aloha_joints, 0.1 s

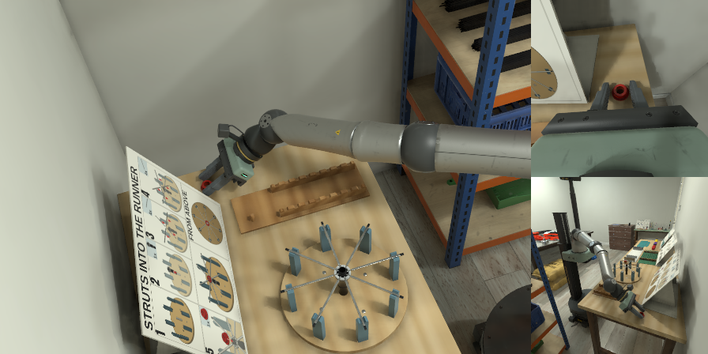R joints 27 92 -50 32 -64 -46 -87, 779 -456 18, 81 -2 -58, -3 -100 0, 36. Torso joints 506. Base. Camera 782 581 1313, -8 -61 -79, -96 27 -11
[0.471, 1.602, -0.866, 0.553, -1.126, -0.806, -1.511, 0.33, 0.506, 0.000, 0.000, 0.000]

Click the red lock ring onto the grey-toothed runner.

[0.471, 1.602, -0.866, 0.552, -1.126, -0.806, -1.510, 0.00, 0.506, 0.000, 0.000, 0.000]
